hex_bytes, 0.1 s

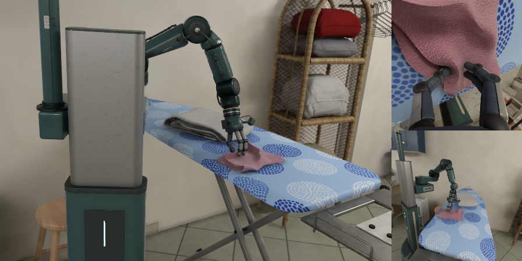R 172 459 1298, 19 92 -35, 46 -40 -79, 24, tips 0 -20 122, 10 19 123, -10 19 123. Camera 1385, 2 29 96, 100 -6 0

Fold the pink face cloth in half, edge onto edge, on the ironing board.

7F880C8108BA7FF7FEBFE800800800800800800800800800
